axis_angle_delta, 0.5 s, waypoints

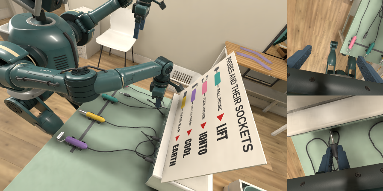R 600 -50 63, 18 -2 -98, -10 -99 0, 14. L 404 182 278, 0 0 -100, 0 -100 0, 110. Base. Camera 532 -544 572, -2 71 -70, 96 22 20

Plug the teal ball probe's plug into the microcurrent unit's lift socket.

right position: 1.1 -0.1 0.0; rotation: -0.65 0.75 0.08 0.3; gripper: 0.0
left position: 0.0 0.0 0.0
base: -0.1 0.0 0.0
